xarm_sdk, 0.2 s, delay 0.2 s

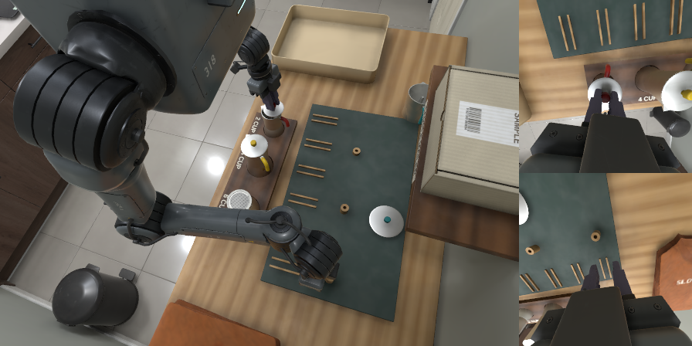R 311 -243 167, 0 0 -100, 0 -100 0, 27. L 50 210 167, 19 -6 -98, -29 -96 1, 16. Base. Camera 325 -371 970, -26 38 -89, 93 33 -13
right.set_servo_cartesian([310.9, -242.7, 167.3, -179.7, 0.0, 0.2])
right.set_gripper_position(246)
left.set_servo_cartesian([50.3, 209.7, 167.1, 179.7, -11.4, -16.5])
left.set_gripper_position(149)
base.move(0.0, 0.0, 0.0)

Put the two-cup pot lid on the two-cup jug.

left.set_servo_cartesian([39.3, 212.9, 156.9, 179.7, -11.4, -17.0])
left.set_gripper_position(94)
base.move(0.0, 0.1, 0.0)
